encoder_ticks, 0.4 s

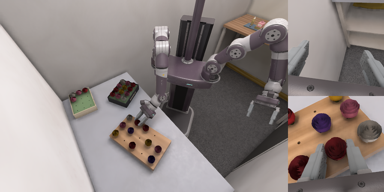R joints -21 12 67 77 -105 42 -29, 522 -167 76, 66 -44 -61, -55 -83 0, 38. L joints 76 30 -4 130 77 50 3, 304 484 175, 75 -8 -65, -40 -85 -35, 94. Torso joints 671. Base. Camera 929 93 904, -57 -29 -77, -39 92 -5
1813,2180,2812,2929,849,2522,1716,38,2918,2393,2005,3530,2930,2619,2079,94,671,0,0,2048

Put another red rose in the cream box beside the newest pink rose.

1813,2160,2797,2950,866,2519,1693,34,2918,2393,2005,3530,2930,2619,2079,94,671,0,0,2048
